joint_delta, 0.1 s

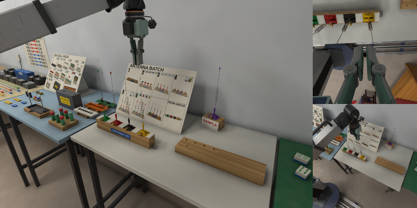R joints -64 108 145 145 0 -108 154, 368 639 351, 1 0 -100, 100 -1 1, 4. Torso joints 652. Base. Camera 796 122 476, -51 76 -41, 83 55 -2

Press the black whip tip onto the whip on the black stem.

R465510487487502487536496 B500500500
